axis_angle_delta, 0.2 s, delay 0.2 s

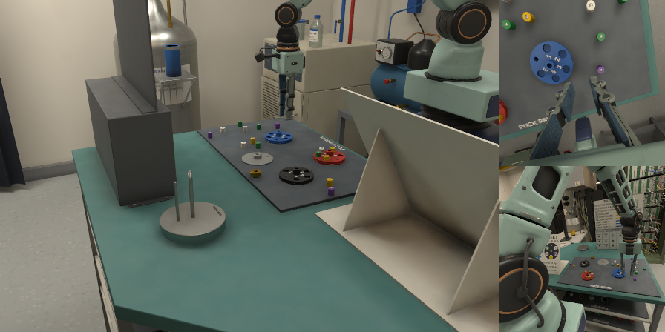R 412 -260 75, 0 0 -100, -11 -99 0, 29. Base. Camera 1083 847 470, -40 -82 -41, -90 44 0

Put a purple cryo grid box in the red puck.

position: 0.3 -3.8 -1.2; rotation: -0.10 0.02 -1.00 6.4
base: 0.0 0.0 0.0
